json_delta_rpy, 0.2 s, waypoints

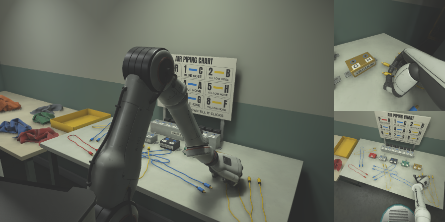R 629 -271 -3, 50 7 -87, 16 -99 1, 0, tips 25 51 153, 26 79 156, 9 62 93, -14 58 84, -30 58 76. Base. Camera -350 -231 596, 93 21 -30, 23 -97 1

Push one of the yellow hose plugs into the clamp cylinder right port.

{"arm": {"position": {"x": -0.5, "y": 0.2, "z": 29.9}, "rotation": {"roll": 0.5, "pitch": 0.0, "yaw": 0.0}, "grip": 0.01, "thumb": {"thumb_x": 0.7, "thumb_y": 13.0, "thumb_z": -5.3}, "index": {"index_x": 2.3, "index_y": -13.0, "index_z": -6.3}, "middle": {"middle_x": 0.0, "middle_y": 2.6, "middle_z": -4.5}, "ring": {"ring_x": -0.4, "ring_y": 2.5, "ring_z": -4.3}, "little": {"little_x": -0.2, "little_y": 1.5, "little_z": -3.0}}, "base": {"forward": -0.8, "left": -0.6, "turn_left": 0.0}}
